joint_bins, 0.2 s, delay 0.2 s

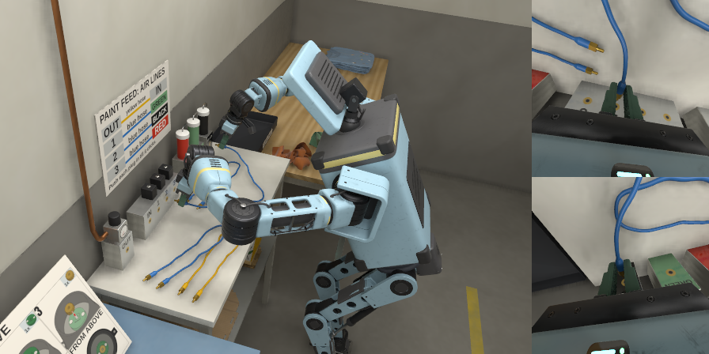R joints 129 36 -98 96 83 -76 61, 602 -169 65, 31 5 -95, -1 100 5, 13. L joints 123 43 -90 97 80 -80 54, 602 220 64, 31 -4 -95, 1 100 -4, 13. Torso joints 379. Base. Camera 76 1374 1059, 18 -80 -57, -96 -27 8

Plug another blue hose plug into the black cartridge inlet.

126 122 129 113 129 129 119 1 126 121 130 110 130 131 117 0 128 128 128 128
